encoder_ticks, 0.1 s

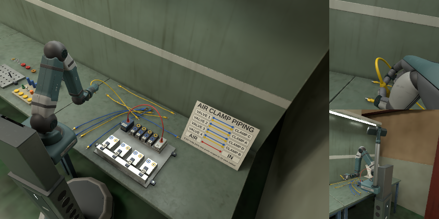R joints -8 31 144 -64 37, 537 102 178, 51 44 -74, 85 -36 38, 1, tips 18 35 106, 19 57 107, 7 45 62. Torso joints 698. Base. Camera -361 -746 1156, 68 23 -70, 39 -92 9
1954,2405,3683,1323,2463,1,18,35,106,19,57,107,7,45,62,698,0,0,2048

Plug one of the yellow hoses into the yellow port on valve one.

1950,2446,3683,1199,2399,0,21,56,93,23,39,94,7,45,63,698,0,0,2048
